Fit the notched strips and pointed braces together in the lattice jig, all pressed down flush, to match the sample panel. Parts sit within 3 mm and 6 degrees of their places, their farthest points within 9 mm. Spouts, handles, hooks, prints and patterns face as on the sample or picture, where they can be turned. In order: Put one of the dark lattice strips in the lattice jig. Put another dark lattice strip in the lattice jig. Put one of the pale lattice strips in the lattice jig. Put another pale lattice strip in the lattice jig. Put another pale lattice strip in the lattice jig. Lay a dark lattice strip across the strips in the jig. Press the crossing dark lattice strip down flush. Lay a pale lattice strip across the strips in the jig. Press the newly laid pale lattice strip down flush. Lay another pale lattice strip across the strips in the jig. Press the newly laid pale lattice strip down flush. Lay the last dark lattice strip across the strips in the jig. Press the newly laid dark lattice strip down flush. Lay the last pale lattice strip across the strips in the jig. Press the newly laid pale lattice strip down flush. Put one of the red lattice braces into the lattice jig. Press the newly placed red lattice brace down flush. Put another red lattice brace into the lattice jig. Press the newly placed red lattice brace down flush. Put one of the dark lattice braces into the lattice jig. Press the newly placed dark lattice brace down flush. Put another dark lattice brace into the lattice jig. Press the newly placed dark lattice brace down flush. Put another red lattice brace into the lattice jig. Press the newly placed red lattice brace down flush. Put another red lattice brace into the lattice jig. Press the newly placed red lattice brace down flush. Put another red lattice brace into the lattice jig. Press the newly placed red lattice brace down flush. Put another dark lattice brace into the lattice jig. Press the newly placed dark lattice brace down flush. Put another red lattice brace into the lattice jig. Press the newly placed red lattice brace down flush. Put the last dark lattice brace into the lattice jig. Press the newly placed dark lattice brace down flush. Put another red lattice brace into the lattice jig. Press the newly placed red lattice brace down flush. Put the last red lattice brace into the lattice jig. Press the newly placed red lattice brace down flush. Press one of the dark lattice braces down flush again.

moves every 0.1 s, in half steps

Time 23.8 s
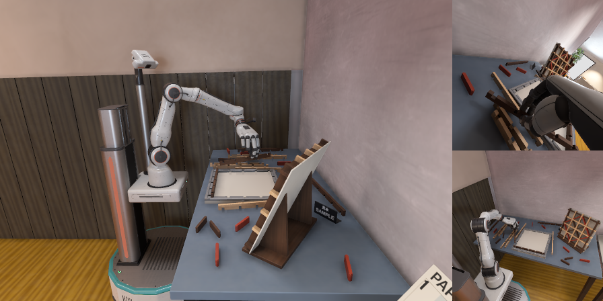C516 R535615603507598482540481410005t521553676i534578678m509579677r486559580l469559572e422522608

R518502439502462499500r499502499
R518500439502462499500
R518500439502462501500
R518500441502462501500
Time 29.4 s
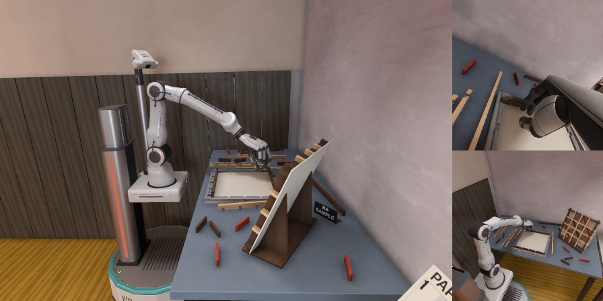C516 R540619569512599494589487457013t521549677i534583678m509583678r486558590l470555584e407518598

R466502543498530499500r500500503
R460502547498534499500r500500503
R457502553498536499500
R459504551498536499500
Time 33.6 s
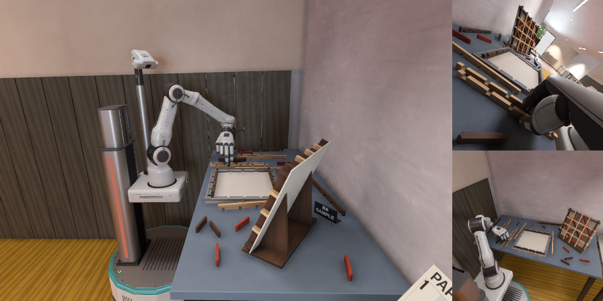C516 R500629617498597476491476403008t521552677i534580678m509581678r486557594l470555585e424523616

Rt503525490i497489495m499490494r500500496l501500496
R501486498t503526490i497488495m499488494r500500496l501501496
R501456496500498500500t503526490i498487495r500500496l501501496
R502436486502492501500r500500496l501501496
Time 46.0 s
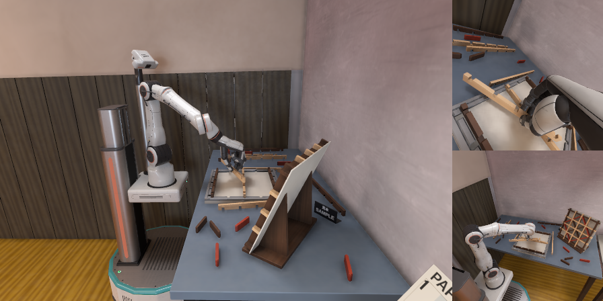C516 R504615556506600503594494534005t521554676i533580677m509580677r486560580l469559572e397518601

R478502442498538499500
R478502442498538499500
R479502447498538501500
R480504449498534501500
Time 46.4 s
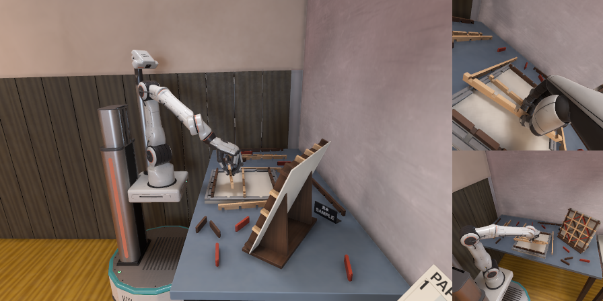C516 R499615543506600501600493505005t521554676i533580677m509580677r486560580l469559572e394518604

R486522465498522501500
R492540483498512501500
R497534495
hold
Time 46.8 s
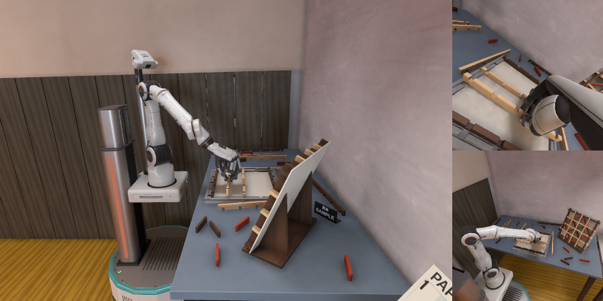C516 R497621538506600500600494494005t521554676i533580677m509580677r486560580l469559572e394518604

hold
R501500502498500499500
hold
Rt502525491i498488496r499501499
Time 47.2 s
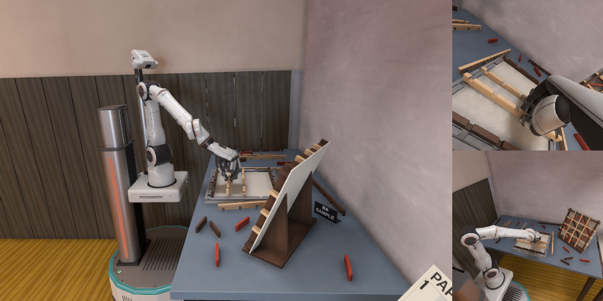C516 R497621538506600499600494494005t521554676i533580677m509580677r486560580l469559572e394518604

hold
R500506500499498498500
R500512500497496497500
R498514499
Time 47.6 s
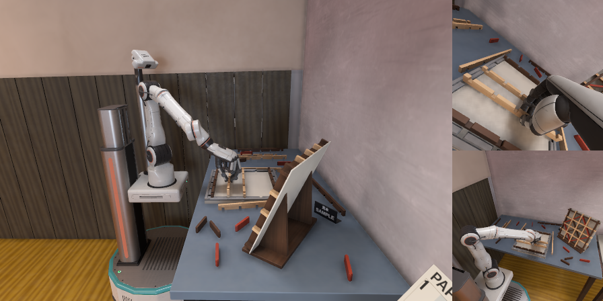C516 R497622538507600498600493496005t521555676i533580678m509580677r485561579l469559572e394518604

R499514502498498499500
R499512502
R501510504
R499510502502500499500
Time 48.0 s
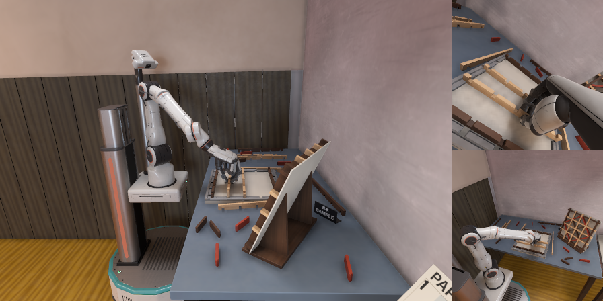C516 R498624539508600497600492496005t521555676i533580678m509580677r485561579l469559572e395518604

R500510500
R499512498504500501500
R501510498504500501500
R500508500
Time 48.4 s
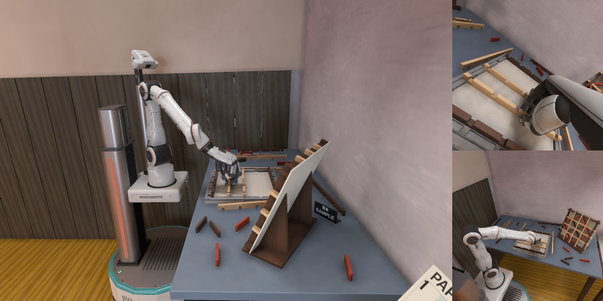C516 R497626538508600500600492496005t521554676i533580678m509580677r485561579l469559572e396518602

hold
hold
R500502500
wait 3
Rt501515495i499493497m499493497
Rt500503499i500499499m500499499
Rt500499500i500501500m500501500
Rt500499500i500501500m500501500
Rt500498500i500502500m500502500
hold
R499492502r501500500l499500500
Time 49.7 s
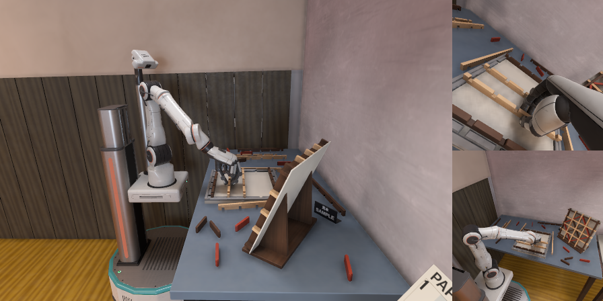C516 R497626539508600500600492496011t521551676i533583678m509583677r485561579l469559572e396518602

R499464504500498500500m500499500
R504446518500492500500t500499500m500499500r501497504l499500503
R513452551500480500500m500500501r500497509l501497507
R522474582500470500500t500498500m500501500r499498507l503495507
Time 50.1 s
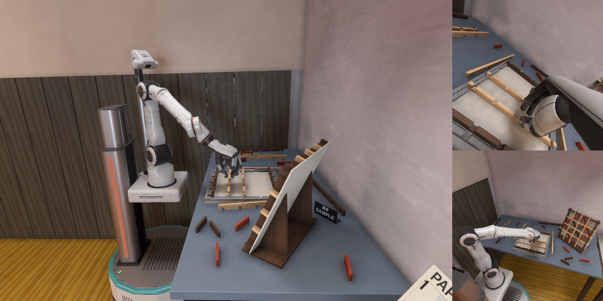C516 R499617544508600500600492503011t521551676i533584678m509583678r487558584l468558576e392519606

R524490595502464501500m500501500l502498506
R526500598502462501500r500500503l501501504
R528502598502462501500l500501504
R525504600502462501500r500500503
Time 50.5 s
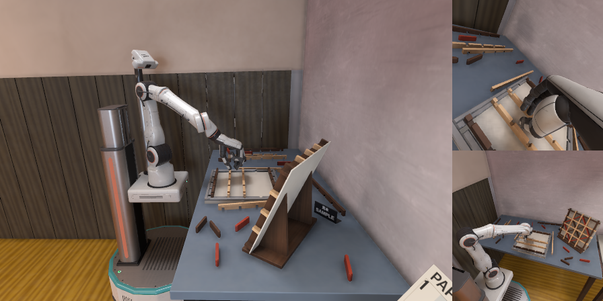C516 R504615564507600501595493530013t521549676i533584678m509584678r486557589l469557582e390519605

R525504602502462501500r500500503
R525502600504462499500r500500503l501499501
R528502598504462499500r500500503
R528504598502464499500
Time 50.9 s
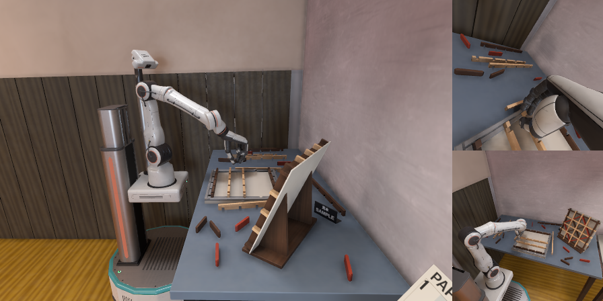C516 R510615586505600503583494555013t521549676i533584678m509584678r486557593l470556584e393518602

R525504600502462499500
R525502600504462499500
R526502598504462501500
R526504598502464501500
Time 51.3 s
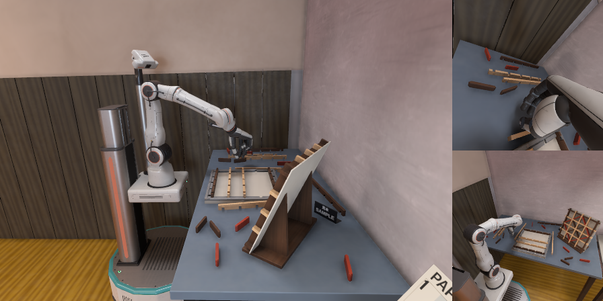C516 R515615607503600504564495576013t521549676i533584678m509584678r486557594l470555584e401518598

R527504600502464499500
R527502600502462499500
R527502600504462499500
R527502602504462499500
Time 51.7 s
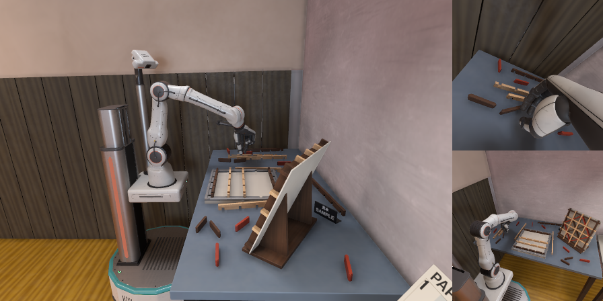C516 R521615629502600505541495591013t521549676i533584678m509584678r486557594l470555584e413519598

R527504600502462499500
R525504600502462499500
R524504595504464501500
R522512582502470501500
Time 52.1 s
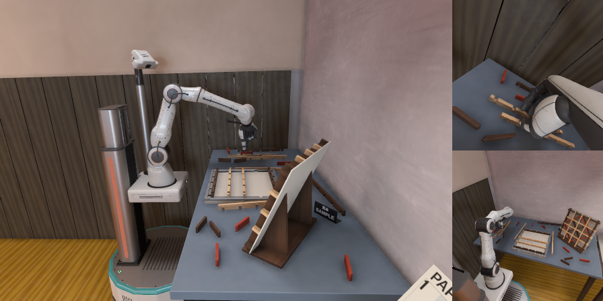C516 R526615650500600505514495599013t521549676i533584678m509584678r486557594l470555584e428523602

R514534547502482499500
R505542520
R501528502
hold
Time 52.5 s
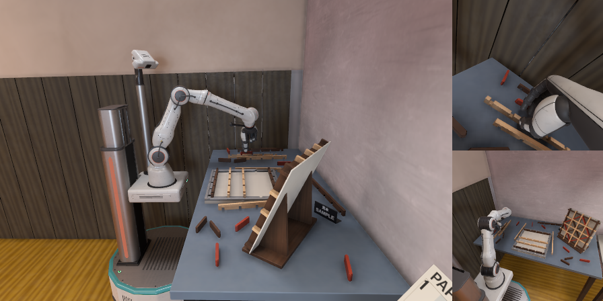C516 R528622657500600506506494600013t521549676i533584678m509584678r486557594l470555584e435526605

hold
hold
R500512500
R500524500
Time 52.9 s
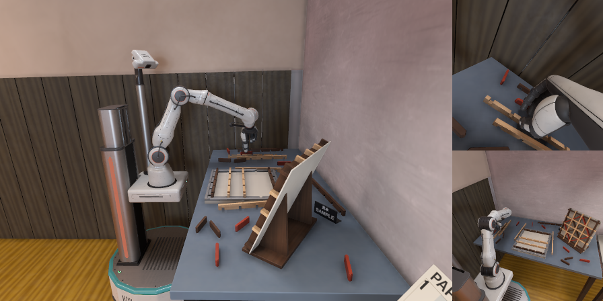C516 R528622657500600506506494600013t521549676i533584678m509584678r486557594l470555584e435526604

R498532499
R498532499
R498528499
R500520500
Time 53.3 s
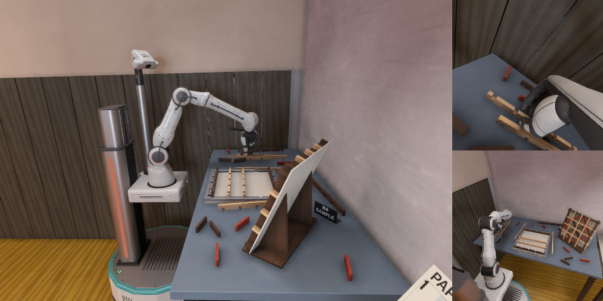C516 R528629657500600506506494600013t521549676i533584678m509584678r486557594l470555584e437527605

R500510500
hold
hold
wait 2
Rt500504500i500496500m500495500
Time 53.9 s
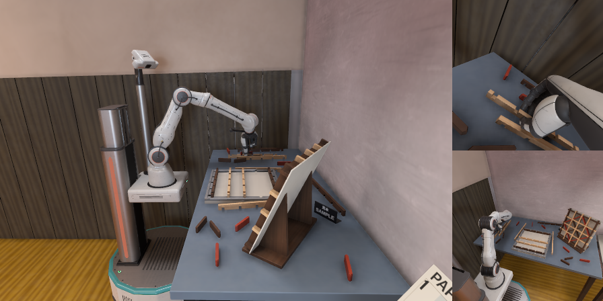C516 R528630657500600506506494600013t521549676i533584678m509584678r486557594l470555584e438527605

hold
Rt500504500i500496500m500495500
Rt500499500m500501500
Rt501509497i499496499m500496498r500500498l500500499
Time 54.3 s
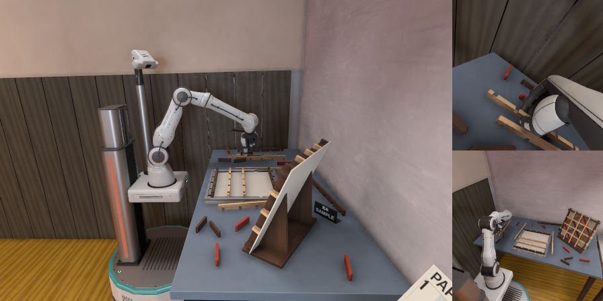C516 R528630657500600506506494600008t521551677i534580678m509580678r486557594l470555584e437527605

Rt502520493i498492496m499491495r500500496l501500496
Rt503528490i498488495m499487494r500500496
Rt503526490r500500496l501501496
R499484498r500500496l501501496
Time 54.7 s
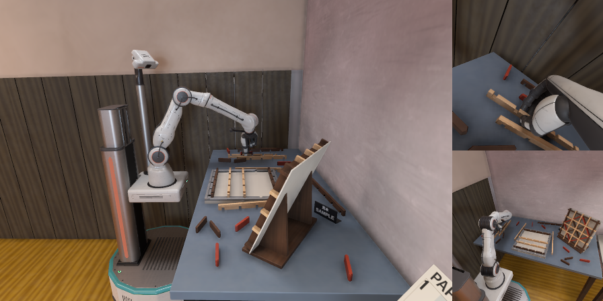C516 R528630657500600506506494600005t521554676i534579677m509580678r486557589l470556580e438527605

R499454496r500500496
R501434480500508500500t503524491m499487494r500501496l500501497
R502438453500520500500r500501496l500501497
R502456432500530500500
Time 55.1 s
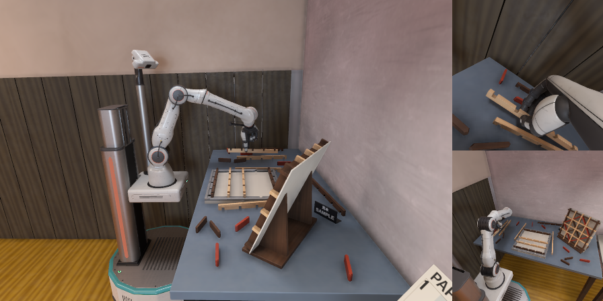C516 R529618652501600506513494599005t521554676i534579677m509580678r486558584l470557576e431524603

R503480418500536500500r499501496l500501497
R504498416499536502500
R505504412498538501500
R504502414498538499500r500502499l500501499
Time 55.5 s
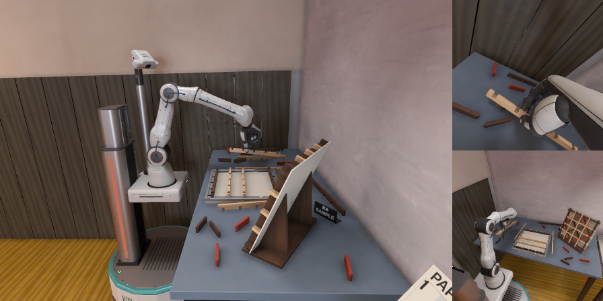C516 R530615634502600506540494592005t521554676i534579677m509580678r486558581l469558573e422521599

R504502416498538499500
R504502414498538499500
R504502416498536499500r499502499
R504502414498536499500
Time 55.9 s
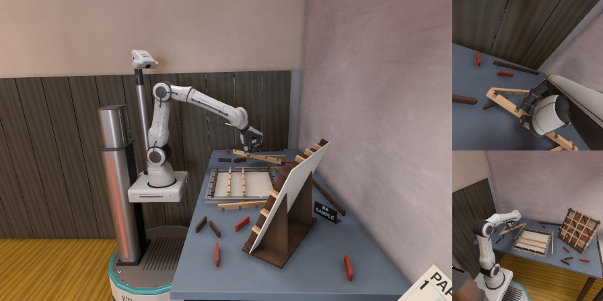C516 R531615616504600506564493577005t521554676i534579677m509580678r486560580l469559572e415519597

R504502414496538499500
R506502415496538499500
R506502417498536499500
R504502414498538499500
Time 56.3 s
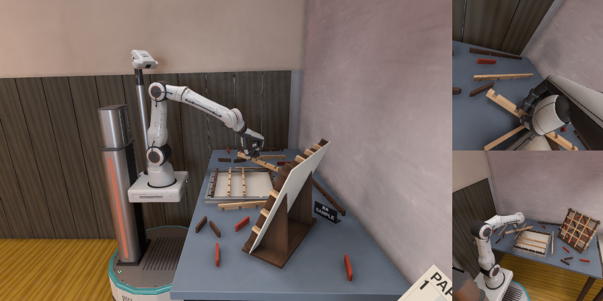C516 R532615597505600505583493556004t521554676i534579677m509580678r485561580l469559572e410519596

R504502416496538499500
R506502417496538501500
R506502417498536501500
R506502415498536499500
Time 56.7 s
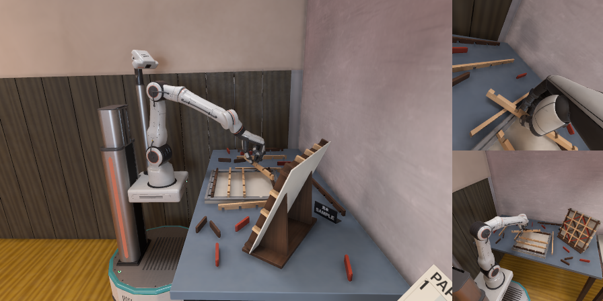C516 R533615579505600503595494530004t521554676i534579677m509580678r485561580l469559572e408519596

R507502413496538499500
R506502417496538499500
R505500421496536499500
R503512433498530499500
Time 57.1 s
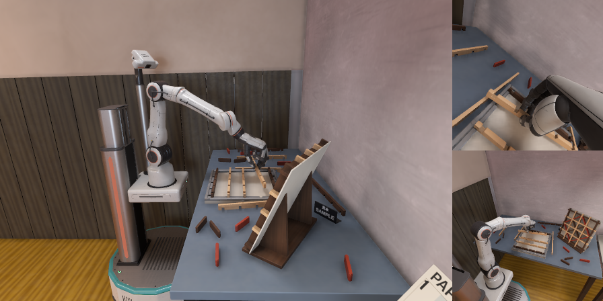C516 R534615560506600501600494503004t521554676i534579677m509580678r485561580l469559572e409519595

R504534462498518501500
R502540486
R501524498
hold
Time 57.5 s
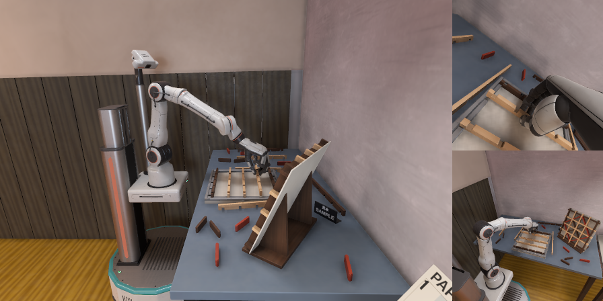C516 R535621555506600500600494495004t521554676i534579677m509580678r485561580l469559572e411519593

hold
hold
hold
hold
R501502502
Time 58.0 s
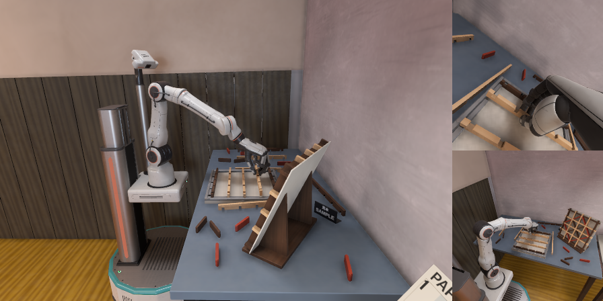C516 R535621555506600499600494495004t521554676i534579677m509580678r485561580l469559572e411519593

hold
hold
hold
R498506499501500498500
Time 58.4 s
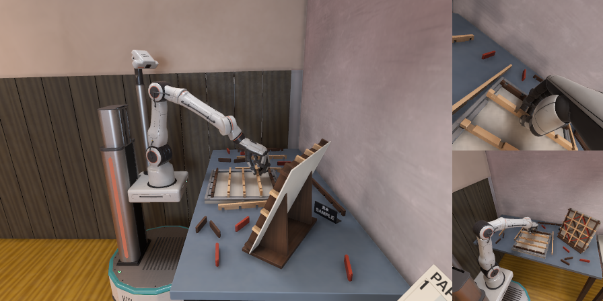C516 R535621555506600499600494495004t521554676i534579677m509580678r485561580l469559572e411519593

R499510498501502496500
R499514498
R500512500
R501512498
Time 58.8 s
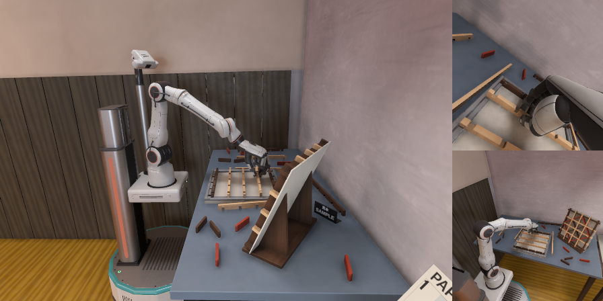C516 R535623555507600500600493494004t521554676i534579677m509580678r485561580l469559572e412519593

R501510498
R499510498498500499500
R498510499
R499512502496498499500
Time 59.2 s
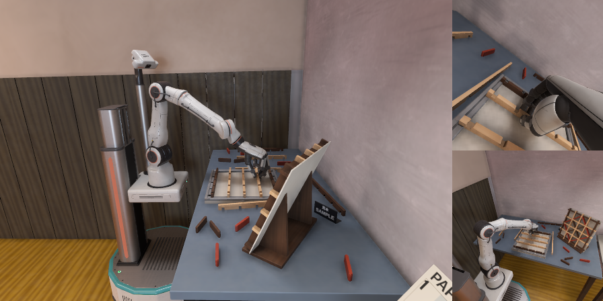C516 R535625555508600499600492495004t521554676i534579677m509580678r485561580l469559572e412519593

R501512504
R499506502498500499500
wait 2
R500502500
hold
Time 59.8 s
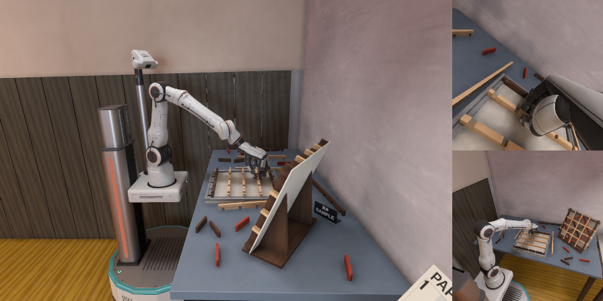C516 R535626555508600497600492495004t521554676i534579677m509579678r485561580l469559572e412519593

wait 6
Rt502517494i498491497m499491496
Rt500505499i499498499m500497499
Rt500499500i500501500m500501500r501500500l499500500
Rt500499500i500501500m500501500
Rt500499500i500502500m500502500
hold
R499494502r499500500l501500500
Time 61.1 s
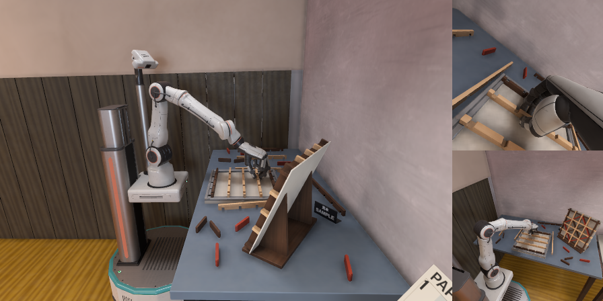C516 R535626555508600498600492495010t521551676i534582678m509582678r486561580l468559572e412519593

R499468504
R502444517500494500500
R505450553499482502500m500501500r500499502l501500502
R508472587499470502500t500499500i500501500l502496504
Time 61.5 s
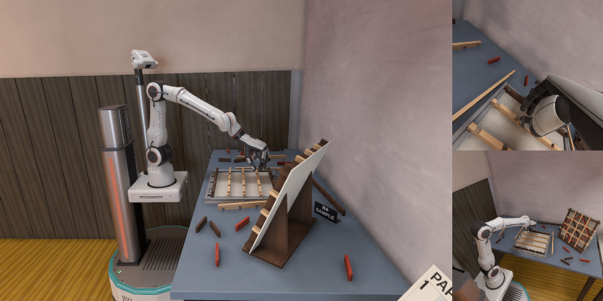C516 R536616563507600498600493504010t521551676i534582678m509583678r486560581l468559573e409519595

R511490606502462501500r500497508l501498504
R512498611502460501500r500498505l501498507
R511502613502460501500t500499500l501499506
R511502613502462501500r500500503l500500504
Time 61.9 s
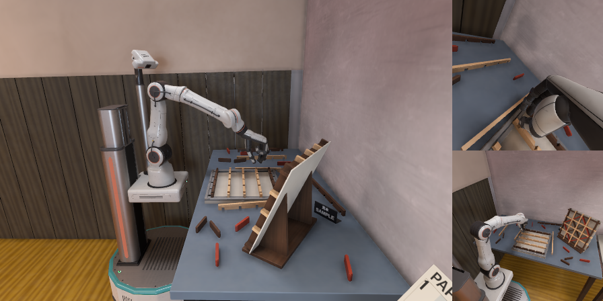C516 R538615583507600499596493529012t521550676i534583678m509583678r486558587l469556580e409519596

R511502613504460501500l500500503
R511502613504460501500r500500503
R511504613504460499500r500500503l501500502
R511504613504460499500r500500503l501500502
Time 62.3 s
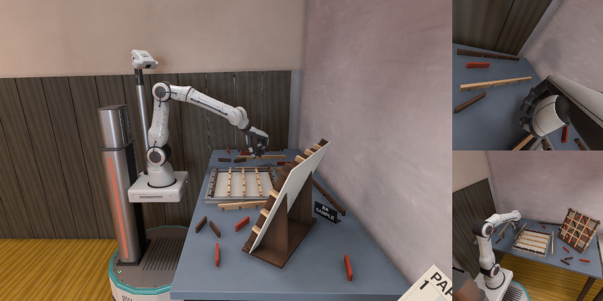C516 R541615611506600502581494559012t521549676i534583678m509583678r486558591l469556584e415519597

R512502611504462501500r500500503
R512502611504462501500r500499502
R511502613504462499500
R512504611504462499500
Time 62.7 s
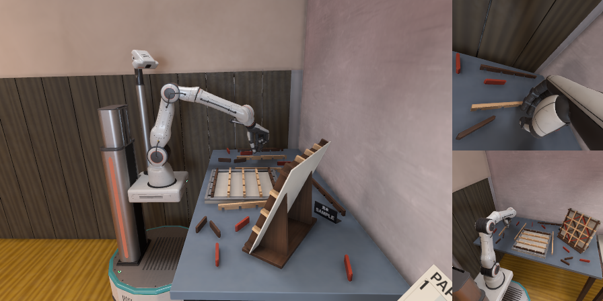C516 R543615635505600504561494579012t521549676i534583678m509583678r486557593l470556585e424522599

R512502611502460501500
R513502615502460501500
R512502611504462501500
R513504613504462501500
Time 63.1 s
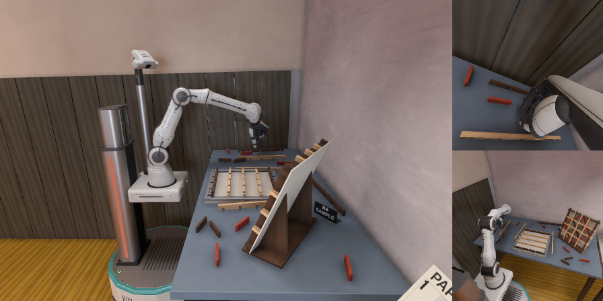C516 R545615657502600505539495592012t521549676i534583678m509583678r486557593l470556585e437527605

R514504611504462499500
R511502613502460499500
R510502608502462501500
R511510598502466501500
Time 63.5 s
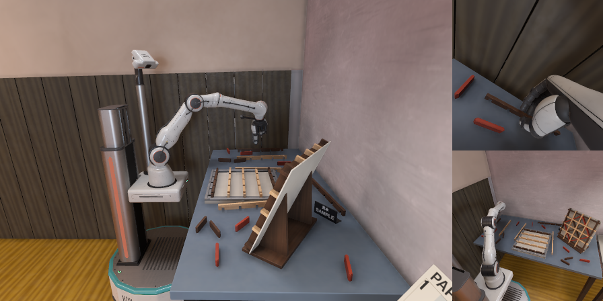C516 R548616683500600505507495600013t521549676i534583678m509583678r486557593l470556585e452537615

R507532560502480501500
R503546526504492499500
R501532504504498499500
hold
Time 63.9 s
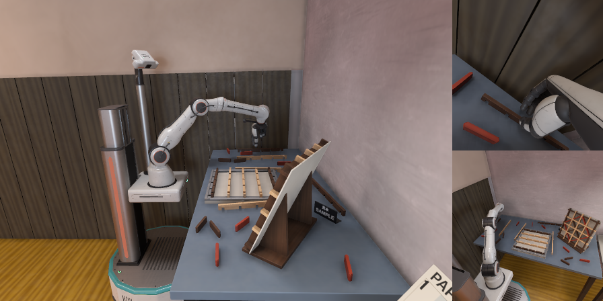C516 R549622689499600506500494600013t521549676i534583678m509583678r486557593l470556585e458544619

hold
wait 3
R499500498
hold
hold
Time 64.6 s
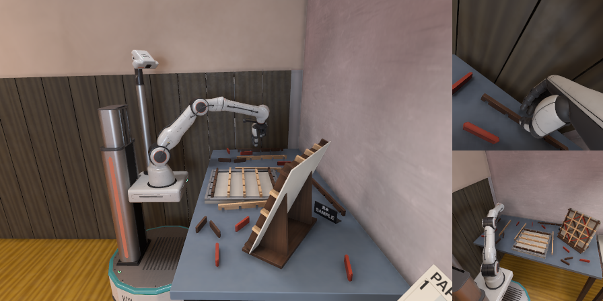C516 R549622689500600506500494600013t521549676i534583678m509583678r486557593l470556585e458543619

R498502499
R498512499
R498524499
R499530498
